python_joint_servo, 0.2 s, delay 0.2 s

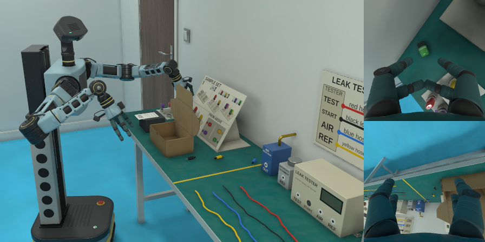R joints -47 61 73 140 77 -93 -69, 363 -422 168, 51 -9 -86, 3 100 -9, 112, tips 19 -66 131, 19 66 131, -19 66 131, -19 -66 131. L joints 73 30 -59 72 46 -86 91, 675 237 106, 47 14 -87, -43 -83 -37, 47, tips 18 33 131, 19 -30 131, -19 -7 108, -19 7 108. Torso joints 580. Base. Camera 503 -2026 831, 6 93 -36, 100 -6 1
right.servo_j([-0.816, 1.067, 1.277, 2.445, 1.340, -1.617, -1.213])
right.gripper.move(0.112)
right.move_thumb(0.019, -0.066, 0.131)
right.move_index(0.019, 0.066, 0.131)
right.move_middle(-0.019, 0.066, 0.131)
right.move_ring(-0.019, -0.066, 0.131)
left.servo_j([1.271, 0.530, -1.033, 1.261, 0.797, -1.508, 1.593])
left.gripper.move(0.047)
left.move_thumb(0.018, 0.033, 0.131)
left.move_index(0.019, -0.030, 0.131)
left.move_middle(-0.019, -0.007, 0.108)
left.move_ring(-0.019, 0.007, 0.108)
torso.move(0.580)
base.move(0.000, 0.000, 0.000)

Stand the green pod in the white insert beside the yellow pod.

left.servo_j([1.212, 0.457, -0.880, 1.001, 0.848, -1.342, 1.829])
left.move_index(0.019, -0.030, 0.132)
left.move_middle(-0.019, -0.005, 0.107)
left.move_ring(-0.019, 0.005, 0.107)
